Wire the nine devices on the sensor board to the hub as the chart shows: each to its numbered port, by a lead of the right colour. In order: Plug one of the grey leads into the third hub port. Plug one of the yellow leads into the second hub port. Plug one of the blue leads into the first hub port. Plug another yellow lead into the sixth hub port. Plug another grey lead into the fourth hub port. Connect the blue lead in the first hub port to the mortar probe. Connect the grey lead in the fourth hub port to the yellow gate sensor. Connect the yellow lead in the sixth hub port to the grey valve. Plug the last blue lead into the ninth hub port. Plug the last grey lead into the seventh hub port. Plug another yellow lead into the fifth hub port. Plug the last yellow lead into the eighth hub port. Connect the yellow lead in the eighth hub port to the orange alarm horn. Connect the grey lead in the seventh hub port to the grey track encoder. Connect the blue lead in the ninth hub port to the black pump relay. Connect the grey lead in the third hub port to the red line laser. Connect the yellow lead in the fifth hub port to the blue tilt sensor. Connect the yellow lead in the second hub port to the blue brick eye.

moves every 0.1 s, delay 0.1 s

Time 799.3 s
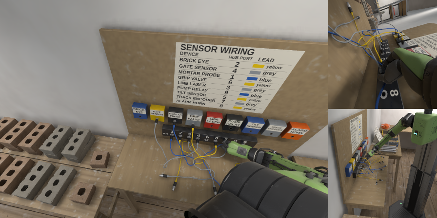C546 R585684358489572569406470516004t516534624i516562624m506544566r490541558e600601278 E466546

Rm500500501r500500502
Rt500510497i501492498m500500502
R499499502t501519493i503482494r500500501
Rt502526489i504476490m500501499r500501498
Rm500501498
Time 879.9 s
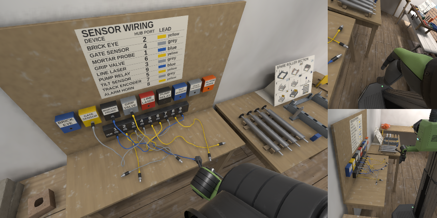C546 R546670297478597511597522497015t514526624i515568625m507543573r490540566e586617244 E466546

B501503495
hold
hold
R503501511500498498500 B500500500
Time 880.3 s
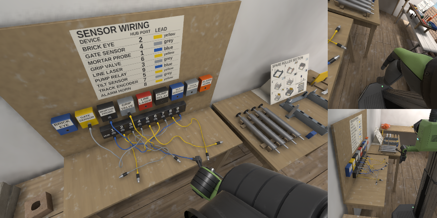C546 R546670297478597511597522497015t514526624i515568625m507543573r490540566e586617244 E466546

R506503524500496495500
R508506536500494493500
R510507544499493491500
R511507549498493491500
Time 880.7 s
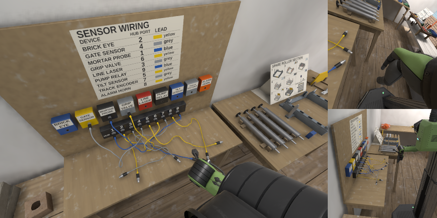C546 R549672311487599509599512505015t514526624i515568625m507543574r490540566e584620256 E466546

R511507551496493491500
R511508551494494491500
R511510551492496492500
R510512548489499494500
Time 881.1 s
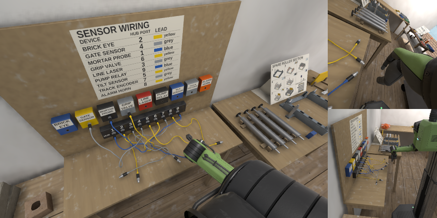C546 R554676331498600501599501512015t514526624i515568625m507543574r490540566e579623269 E466546

R508513543487502495500
R505513536486504497500
R504512529485505499500
R503510521485505500500
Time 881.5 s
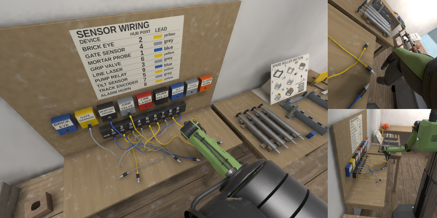C546 R557682347504598480600498509015t514526624i515568625m507543574r490540566e566625288 E466546

R502507516487506501500
R501504511489506501500
R500502507491506501500
R500501504493505501500
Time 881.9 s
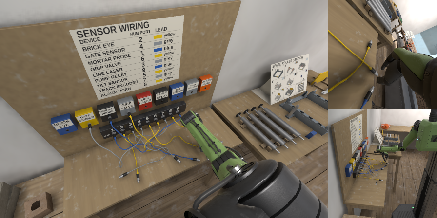C546 R557684353501592461600499500015t514526624i515568625m507543574r490540566e554622302 E466546

R500500502495503501500
R500500501497502500500
R501500500499501500500
R500499500
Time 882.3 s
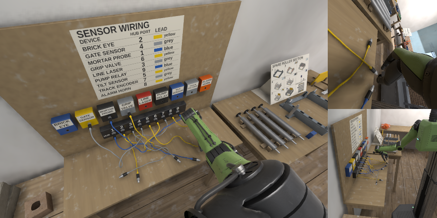C546 R557684354498589455600500496015t514526624i515568625m507543574r490540566e550619308 E466546

hold
R501499500
R505497502499499500500
R509495504498498500500
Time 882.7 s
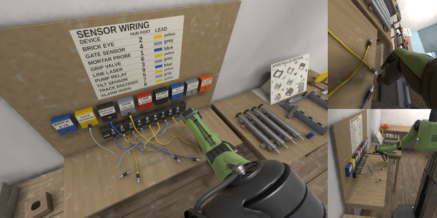C546 R558684354498589455600500496015t514526624i515568625m507543574r490540566e550619308 E466546

R511494504498498500500
R511494502498498500500
R507496501
hold
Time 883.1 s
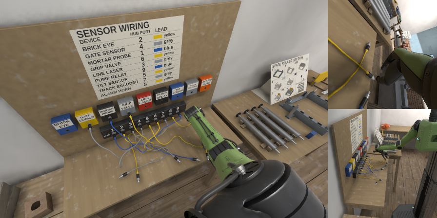C546 R562681356500588452600500499015t514526624i515568625m507543574r490540566e552617309 E466546

hold
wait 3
R501500499
hold
R500500500500500500500
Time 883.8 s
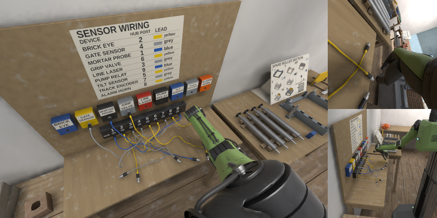C546 R563682356500588452600500499015t514526624i515568625m507543574r490540566e552618309 E466546

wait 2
B500500505
B500500517
B500500528
B500500528
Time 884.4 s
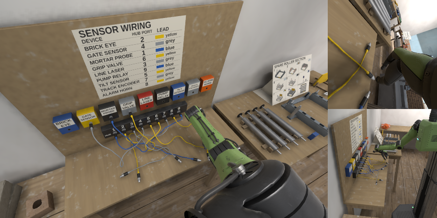C546 R562682356500588452600500499015t514526624i515568625m507543574r490540566e552617310 E466546

B500500516
hold
R502500499
hold
